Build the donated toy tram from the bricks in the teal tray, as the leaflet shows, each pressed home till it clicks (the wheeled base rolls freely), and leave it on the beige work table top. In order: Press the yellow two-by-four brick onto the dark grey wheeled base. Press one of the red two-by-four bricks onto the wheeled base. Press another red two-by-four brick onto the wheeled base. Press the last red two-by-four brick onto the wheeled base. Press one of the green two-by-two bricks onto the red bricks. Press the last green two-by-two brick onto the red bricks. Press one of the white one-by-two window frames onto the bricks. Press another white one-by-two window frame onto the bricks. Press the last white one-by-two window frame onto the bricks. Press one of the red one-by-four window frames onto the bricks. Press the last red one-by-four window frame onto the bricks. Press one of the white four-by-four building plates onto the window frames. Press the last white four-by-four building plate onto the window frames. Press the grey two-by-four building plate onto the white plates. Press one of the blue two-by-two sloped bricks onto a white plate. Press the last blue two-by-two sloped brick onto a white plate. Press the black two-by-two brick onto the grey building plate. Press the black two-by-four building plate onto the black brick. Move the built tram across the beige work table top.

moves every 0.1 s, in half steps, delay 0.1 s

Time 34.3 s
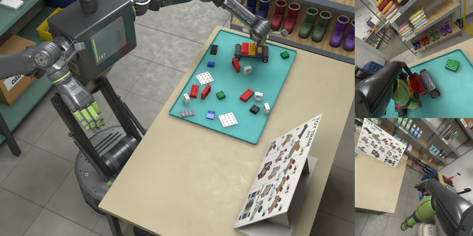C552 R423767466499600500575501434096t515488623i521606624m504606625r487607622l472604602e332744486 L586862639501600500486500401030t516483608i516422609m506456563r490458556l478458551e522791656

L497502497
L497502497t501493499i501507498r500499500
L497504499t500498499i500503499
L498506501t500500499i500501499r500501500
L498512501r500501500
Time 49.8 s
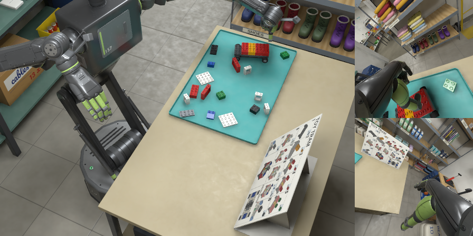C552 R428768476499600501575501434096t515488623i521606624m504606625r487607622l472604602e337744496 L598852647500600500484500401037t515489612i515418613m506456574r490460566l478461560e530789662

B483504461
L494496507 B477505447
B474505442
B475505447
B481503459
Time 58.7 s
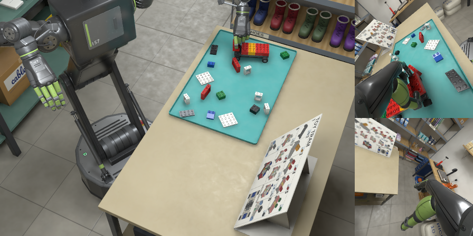C552 R393767488500600500559501419096t515488623i521606624m504606625r487607622l472604602e308744528 L559859642500600499513501599030t516484608i516422609m506455563r490457556l478458551e508772693

hold
hold
hold
L497498499
hold
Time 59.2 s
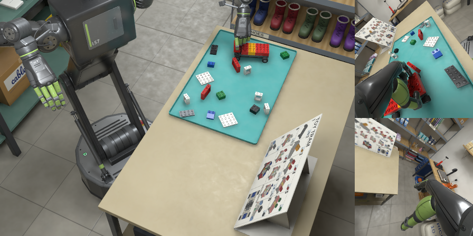C552 R393767488500600500559501419096t515488623i521606624m504606625r487607622l472604602e308744528 L560861642500600500513500599030t516484608i516422609m506455563r490457556l478458551e509773692

L497498497
hold
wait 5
L504504500500502500500
L509508501498506501500
L508508499
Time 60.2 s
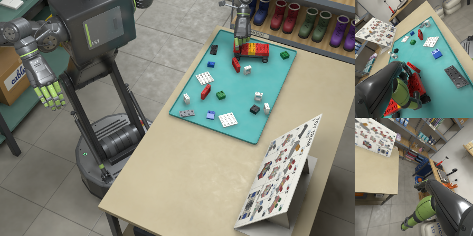C552 R393767488500600500559501419096t515488623i521606624m504606625r487607622l472604602e308744528 L560862642500600500513500599030t516484608i516422609m506455563r490457556l478458551e509774691

L506506498
L502502499
L499500503
L498502501
hold
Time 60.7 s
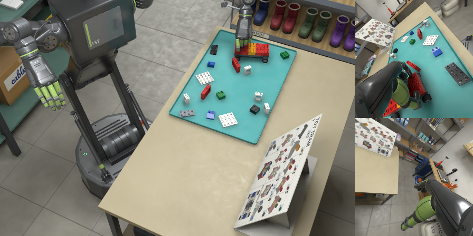C552 R393767488500600500559501419096t515488623i521606624m504606625r487607622l472604602e308744528 L561864642499600499515501599030t516484608i516422609m506455563r490457556l478458551e511775690

hold
hold
hold
hold
L498504501t501494499i501506498
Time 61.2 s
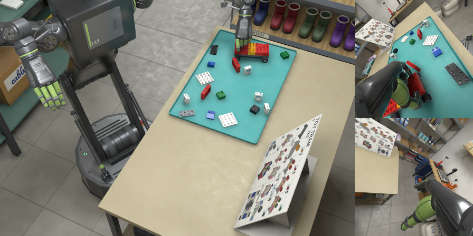C552 R393767488500600500559501419096t515488623i521606624m504606625r487607622l472604602e308744528 L561864642500600499515501599030t516484608i516422609m506455563r490457556l478458551e511775690

L498508501t500499500i500502500
L498514501501500502500i500501500
L500520500t500499500
L500530500i500501500
L500538500
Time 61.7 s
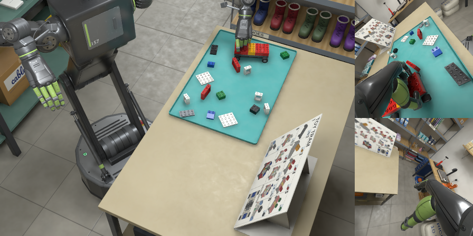C552 R392767488500600500559500419096t515488623i521606624m504606625r487607622l472604602e308744528 L561864642499600499515502599030t516484607i516422608m506455563r490457556l478458551e512775689

L500536500
hold
hold
Li500504502
hold
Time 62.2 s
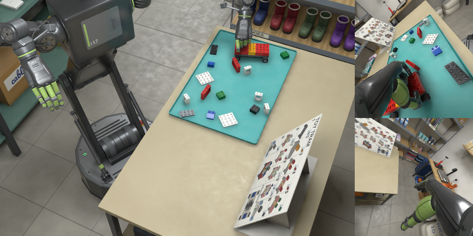C552 R391767488500600500559500419096t515488623i521606624m504606625r487607622l472604602e309744528 L561865643500600499514501599030t515483606i516420607m506455563r490457556l478458551e512776688

Lt501501502
Li500505503
L496528500t501504506i500502508
L496512500t501505506
L498504501t500504506i499499508
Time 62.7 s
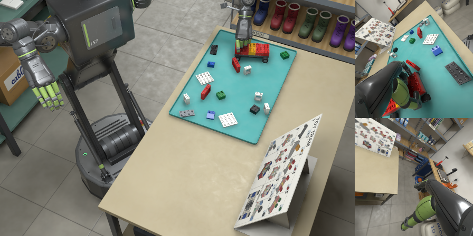C552 R391767488500600500559500419096t515488623i521606624m504606625r487607622l472604602e309744528 L561865642500600499514501599031t516484607i516422608m506455563r490457556l478458551e512776688

L499504503t500504504i499497506
L497504503t500504504i499495505
L497502503t499504503i499493504
L499492503i499493502
L500472500t500500499i500493500
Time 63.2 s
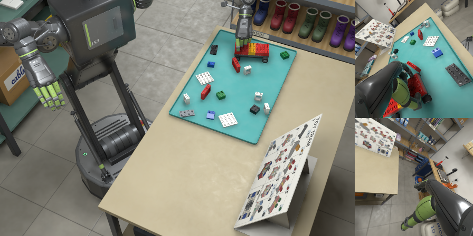C552 R392767488500600500559500419096t515488623i521606624m504606625r487607622l472604602e308744528 L561863642499600498515502599034t515488614i515424616m506455563r490457556l478458551e511775690

L499462498t500498498i500497498m500500501r500501501l500501501
L497474499t500498497i500500496m500501505r500502504l500502503
L497490499t500500498i500501497m500501506l501503504
Lm500500506r500501507l500501504
Lm500500506r500501505l500500502
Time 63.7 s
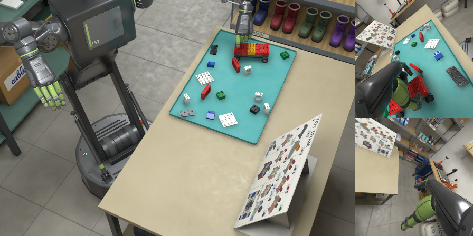C552 R393767488500600500559501419096t515488623i521606624m504606625r487607622l472604602e308744528 L561857642499600499515501599035t515487612i515418614m506456567r490459559l478460554e509773691

Lm500500505r500501504l500500502
Lm500501504r500500502
L500498500r500500502l500500502
Lm500500501r500500502
L499498498l501500502
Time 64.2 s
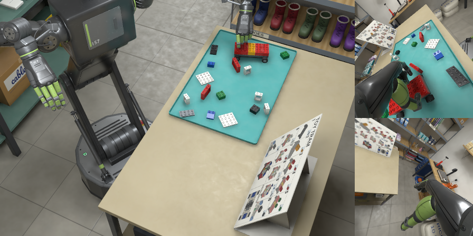C552 R393767488500600500559501419096t515488623i521606624m504606625r487607622l472604602e308744528 L561857642499600499515501599035t515488612i515419613m506457574r490460565l478460557e509773691

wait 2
Ll500500501
Lt500502502i500497503m500500503
Lt502508508i502490509m499496520
Lt501515511i503482511m498481540
Lt497520509i507482508m499451545
Lt500515504i506488502m501442530
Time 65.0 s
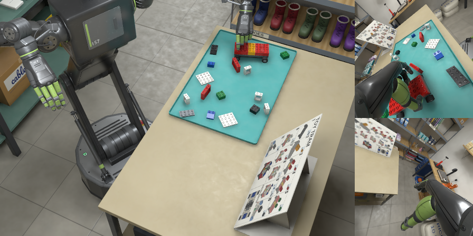C552 R393767488500600500559501419096t515488623i521606624m504606625r487607622l472604602e308744528 L561857642499600499515501599051t517496620i516407622m505453596r490460566l479460559e509773691

Lt500509500i505496500m502462510
Lt501503499i503498500m501480500
hold
Lm500495500
L495496489500498500500t499484501i500513501m500512500
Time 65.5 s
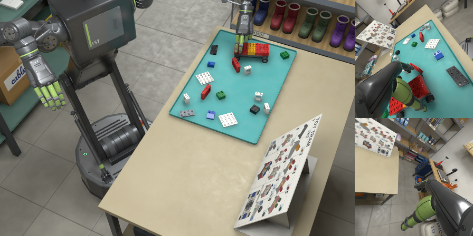C552 R393767488500600500559501419096t515488623i521606624m504606625r487607622l472604602e308744528 L561857642499600499515501599096t516512623i524394624m506395625r490460566l479460559e509773691

L490490470500492500500t499482502m500512500
L479488444500486500500t500484501i500511500m500511500
L468494418502482499500t500487500i500510500m500512500
L463500400502478499500t500487500i500511500m500512500
L462502397500476500500t500487500i500511500m500512500
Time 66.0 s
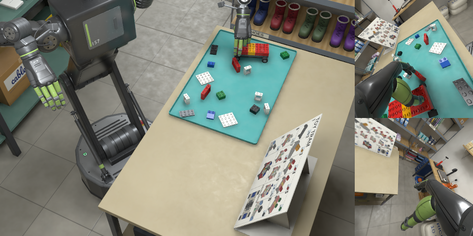C552 R393767488500600500559501419096t515488623i521606624m504606625r487607622l472604602e308744528 L557856631499600499506501600068t515492624i524410626m506409626r490460566l479460559e509772692

L462502397500474500500t500496500i500510500m500512500
L463502399499476498500t500498500i500505500m500505500
L463500400499476498500t500498500i500505500m500505500
L466500408500478500500i500504500m500503500
L468502412500478500500m500503499
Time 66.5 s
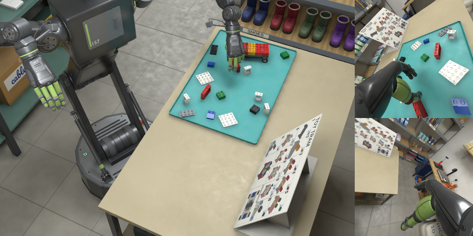C552 R393767488500600500559501419096t515488623i521606624m504606625r487607622l472604602e308744528 L547857604500600500484500599043t515482625i524424626m506424626r490460566l479460559e515771686

L466502408500478500500
L466502406499476498500m500501500
L472508416499478498500
L480518435499482498500
L486530460
